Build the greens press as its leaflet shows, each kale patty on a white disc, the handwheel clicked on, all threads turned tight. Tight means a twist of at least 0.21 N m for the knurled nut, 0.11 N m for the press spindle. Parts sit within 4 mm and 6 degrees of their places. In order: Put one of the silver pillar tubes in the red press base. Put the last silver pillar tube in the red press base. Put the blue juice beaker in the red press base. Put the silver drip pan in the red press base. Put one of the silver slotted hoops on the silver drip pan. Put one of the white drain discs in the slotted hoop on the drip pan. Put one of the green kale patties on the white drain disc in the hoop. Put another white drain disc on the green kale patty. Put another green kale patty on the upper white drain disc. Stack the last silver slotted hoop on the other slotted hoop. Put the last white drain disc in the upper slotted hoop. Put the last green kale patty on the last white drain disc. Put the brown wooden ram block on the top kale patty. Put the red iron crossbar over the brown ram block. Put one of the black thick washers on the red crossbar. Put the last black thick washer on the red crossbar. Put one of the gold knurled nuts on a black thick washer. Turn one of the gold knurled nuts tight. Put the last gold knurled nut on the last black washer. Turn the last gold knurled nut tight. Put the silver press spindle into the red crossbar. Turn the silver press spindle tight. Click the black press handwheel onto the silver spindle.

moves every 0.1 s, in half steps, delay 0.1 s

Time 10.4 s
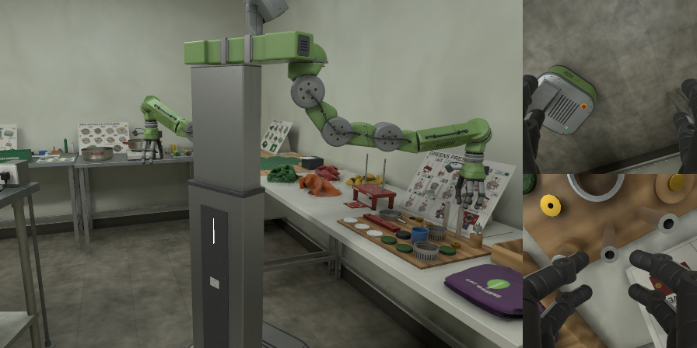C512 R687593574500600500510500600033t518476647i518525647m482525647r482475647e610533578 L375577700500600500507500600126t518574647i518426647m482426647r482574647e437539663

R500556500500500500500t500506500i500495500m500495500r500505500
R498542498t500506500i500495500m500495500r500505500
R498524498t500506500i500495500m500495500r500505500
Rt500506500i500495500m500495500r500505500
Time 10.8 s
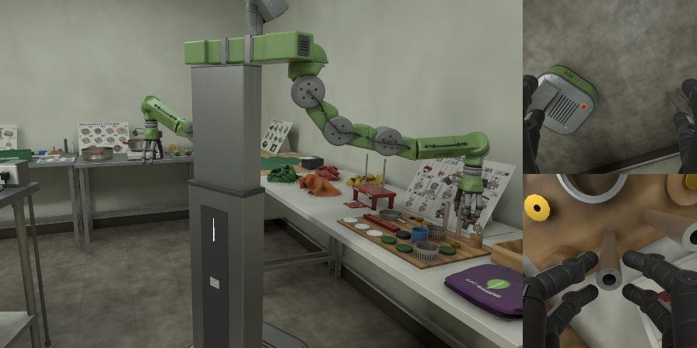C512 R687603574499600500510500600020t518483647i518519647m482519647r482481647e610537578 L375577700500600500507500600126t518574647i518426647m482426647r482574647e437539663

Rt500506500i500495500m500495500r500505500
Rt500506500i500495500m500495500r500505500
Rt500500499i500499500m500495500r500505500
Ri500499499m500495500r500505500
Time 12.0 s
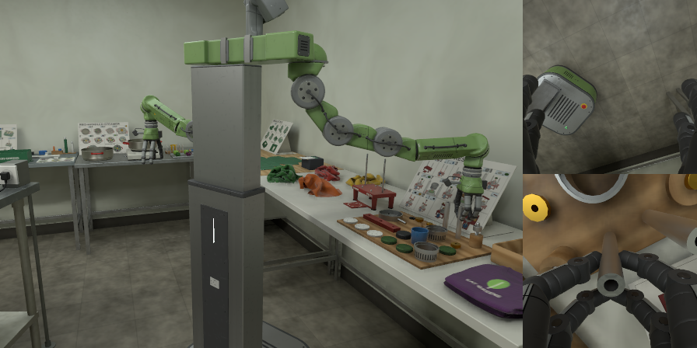C512 R687604574500600500510500600010t518488646i518514646m482505645r482495645e610538578 L375577700500600500507500600126t518574647i518426647m482426647r482574647e437539663

hold
hold
R498486500
R498470500
R498446500
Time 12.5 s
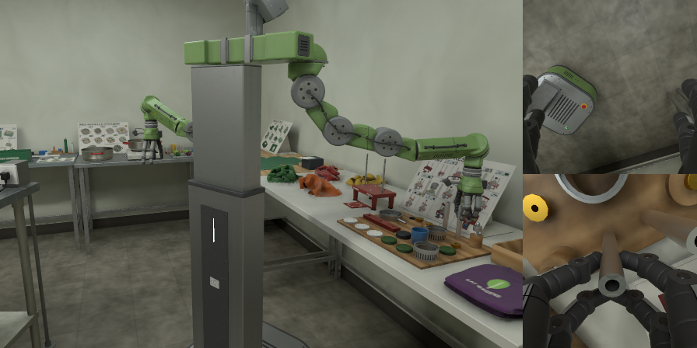C512 R687603574500600500510500600010t518488645i518514646m482505645r482495645e610538578 L375577699500600500507500600126t518574647i518426647m482426647r482574647e437539663

R496426502500498500500
R495402513500496500500
R493388527500494500500
R491386543500490500500
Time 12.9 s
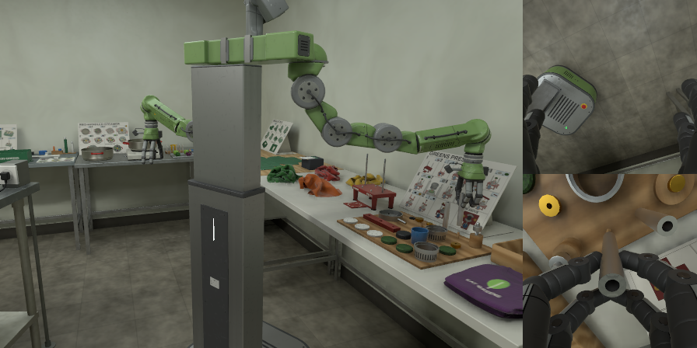C512 R687589575500600500509500600010t518488645i518514646m482505645r482495645e610533578 L375577699500600500507500600126t518574647i518426647m482426647r482574647e437539663

R487396560500484502500
R482416587500476502500
R479434609500472502500
R477446622500468502500
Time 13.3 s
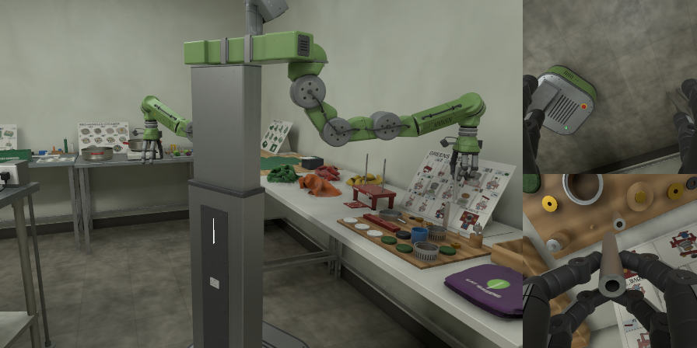C512 R685568587501600500498500600010t518488645i518514646m482505645r482495645e609523584 L375577699500600500507500600126t518574647i518426647m482426647r482574647e437539663

R477444624500466502500
R477446624500466500500
R477446622500468500500
R478448618500468500500
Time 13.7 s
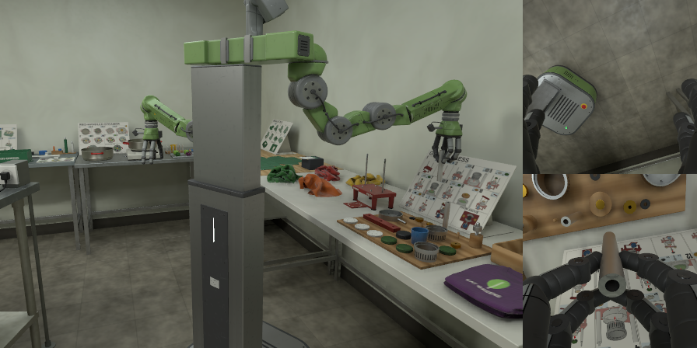C512 R680557613500600499474501597010t518488645i518514646m482505645r482495645e608516597 L375577700500600500507500600126t518574647i518426647m482426647r482574647e437539663

R479450611502470502500
R482456597502474502500
R486462580502480500500
R487472560502484500500
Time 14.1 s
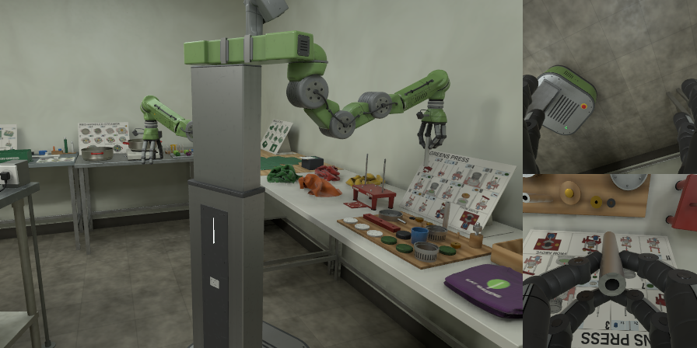C512 R676547636500600499455500589010t518488645i518514646m482505645r482495645e608507608 L375577700500600500507500600126t518574647i518426647m482426647r482574647e437539663

R491480541502488500500
R494490521
hold
hold
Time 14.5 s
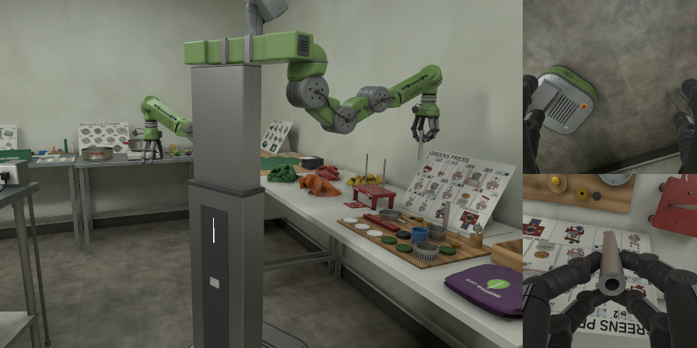C512 R674543646500600500447500585010t518488645i518514646m482505645r482495645e608502613 L374577700500600500507500600126t518574647i518426647m482426647r482574647e437539663

R500498496
hold
hold
hold
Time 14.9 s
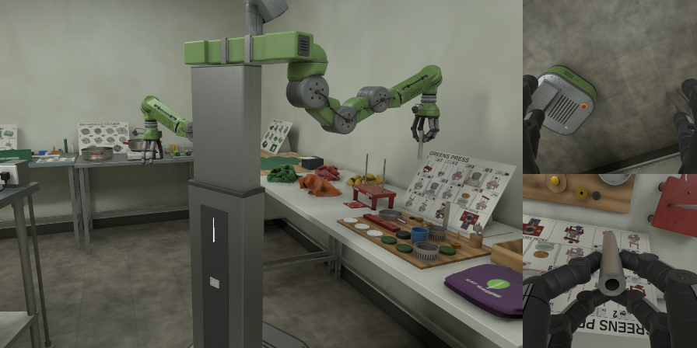C512 R674543646500600500447500585010t518488645i518514646m482505645r482495645e608503613 L375577700500600500507500600126t518574647i518426647m482426647r482574647e437539663

hold
R500498496
hold
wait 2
B500502504
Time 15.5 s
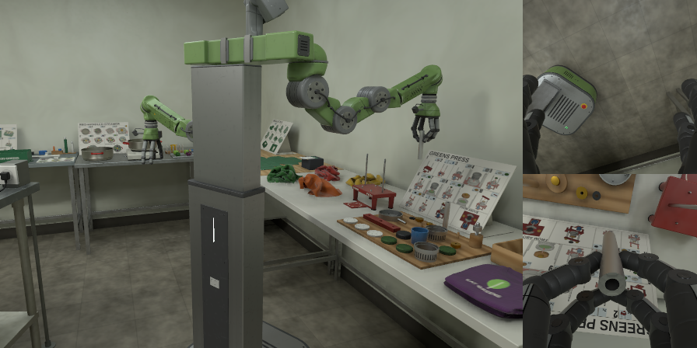C512 R674543646500600500447500585010t518488645i518514646m482505645r482495645e608503613 L375577700500600500507500600126t518574647i518426647m482426647r482574647e437539663

B500507517
B500514535
R492496503 B500521552
B500526563
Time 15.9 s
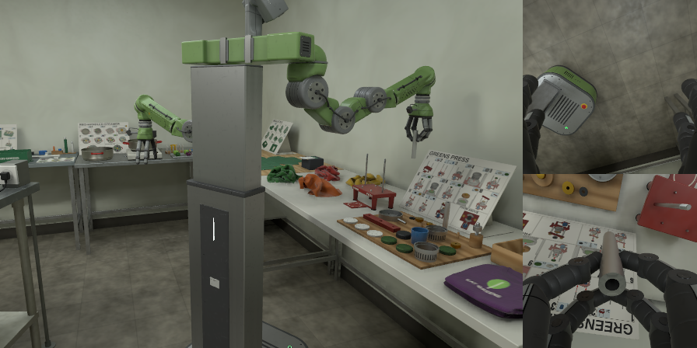C512 R669544659499600501442499581010t518488645i518514646m482505645r482495645e605503620 L366576693499600500501500600126t518574647i518426647m482426647r482574647e432539662

R489494505498500498500 B499528568
B499527565
B499523556
B500517542
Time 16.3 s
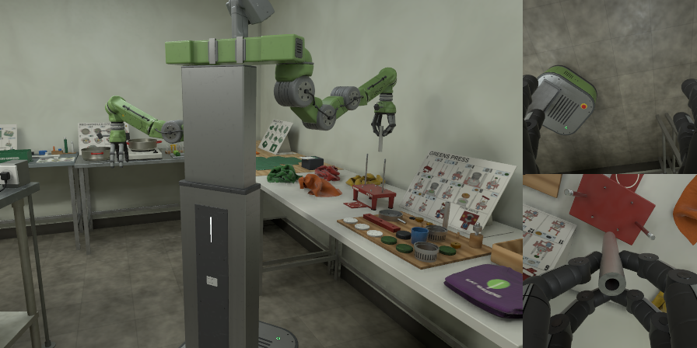C512 R643543700500600499428501569010t518488645i518514646m482505645r482495645e590502648 L340578677500600500482500598126t518574647i518426647m482426647r482574647e413539656

B500509524
hold
hold
hold
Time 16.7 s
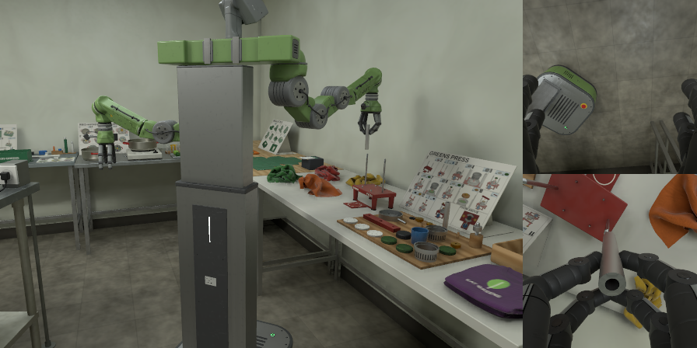C512 R635543710500600499424501565010t518488645i518514646m482505645r482495645e582503659 L333577669500600500476500597126t518574647i518426647m482426647r482574647e405539653

hold
hold
hold
hold
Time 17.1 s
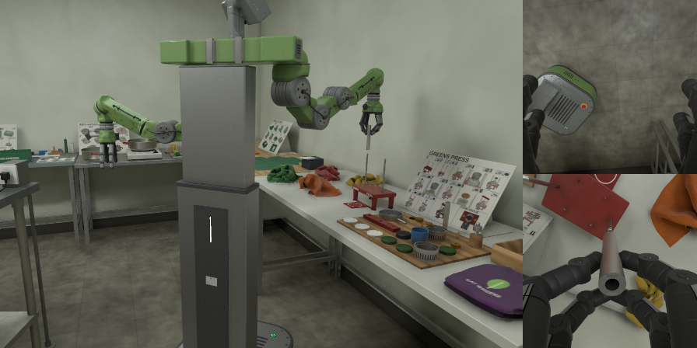C512 R636543710500600500424500565010t518488645i518514646m482505645r482495645e582503658 L334577669500600500476500597126t518574647i518426647m482426647r482574647e405539653

hold
hold
hold
R499502494
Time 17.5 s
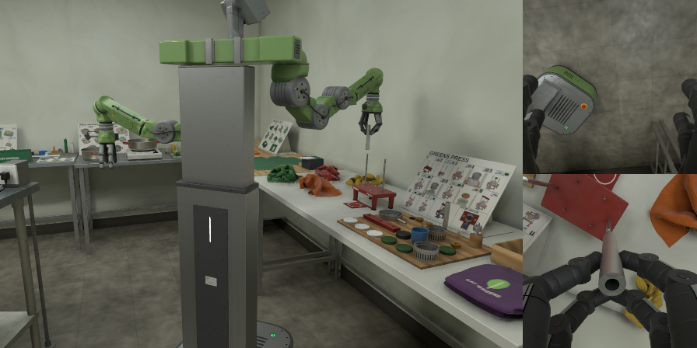C512 R636543710500600500424500565010t518488645i518514646m482505645r482495645e582503659 L334577669500600500476500597126t518574647i518426647m482426647r482574647e405539653

R499504490502500502500
R499508490
R499508494
R500510496500500502500
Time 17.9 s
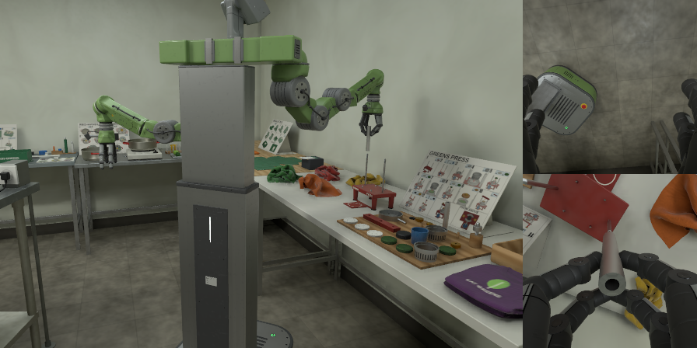C512 R636545709499600501424499565010t518488645i518514646m482505645r482495645e582504658 L334577669500600500476500597126t518574647i518426647m482426647r482574647e405539653

R500510498
R500510498
R500510498
R500510496
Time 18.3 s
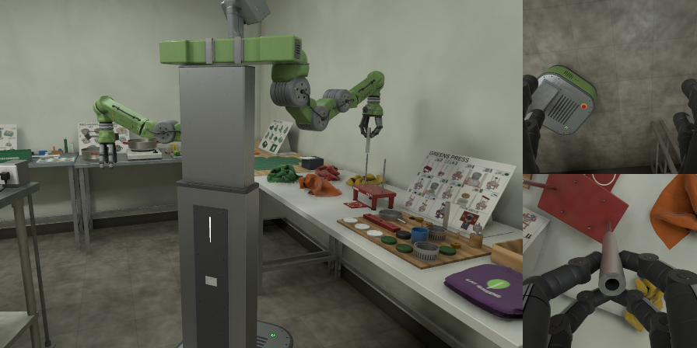C512 R636547709498600501424498565010t518488645i518514646m482505645r482495645e583505658 L334577669500600500476500597126t518574647i518426647m482426647r482574647e405539653

R500510496
R498510496
R498510498
R500508498
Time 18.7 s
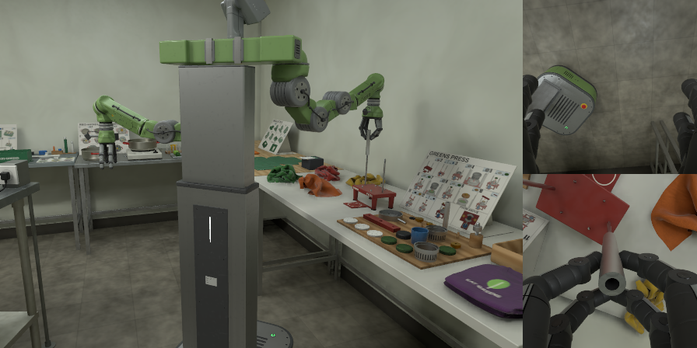C512 R636550709499600501424499565010t518488645i518514646m482505645r482495645e582507657 L334577669500600500476500597126t518574647i518426647m482426647r482574647e405539653

R500510498
R500510498
R500510498
R500508498
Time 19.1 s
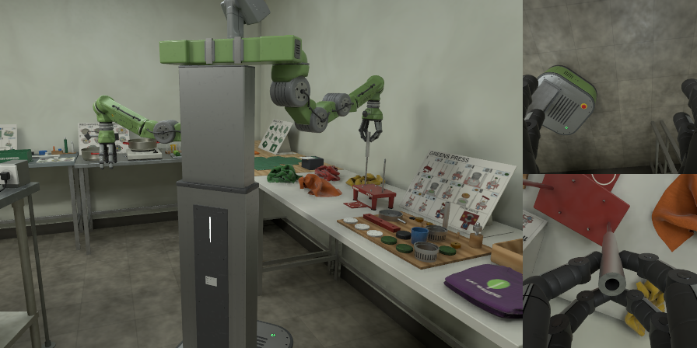C512 R636552709498600500424499565010t518488645i518514646m482505645r482495645e582509657 L334577669500600500476500597126t518574647i518426647m482426647r482574647e405539653

R500508496
R498510496
R498510498
R498508498
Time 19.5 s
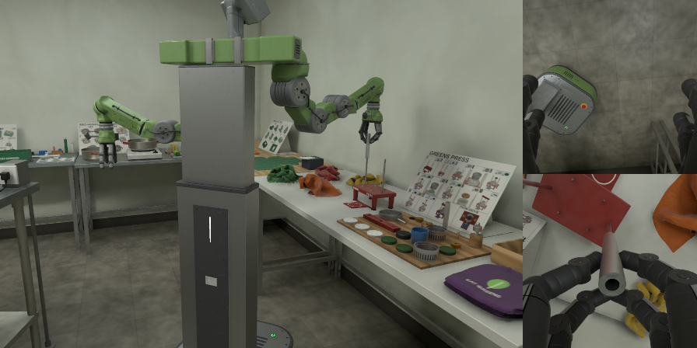C512 R636554709499600501424499565010t518488645i518514646m482505645r482495645e582511657 L334577669500600500476500597126t518574647i518426647m482426647r482574647e405539653

R500498498
hold
hold
hold
